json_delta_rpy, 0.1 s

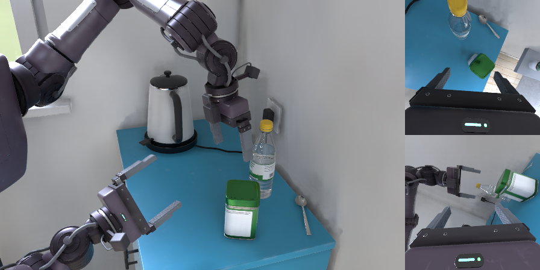R 431 202 165, 35 91 24, 45 7 -89, 106. L 520 350 205, 18 8 -98, 86 -51 12, 104. Camera 792 -300 614, -41 77 -48, 88 48 1

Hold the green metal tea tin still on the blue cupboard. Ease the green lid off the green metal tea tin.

{"right": {"position": {"x": 4.1, "y": 7.6, "z": -8.2}, "rotation": {"roll": -4.9, "pitch": -3.4, "yaw": -4.4}}, "left": {"position": {"x": 3.5, "y": -3.6, "z": -2.2}, "rotation": {"roll": 1.5, "pitch": -0.2, "yaw": -4.2}}}
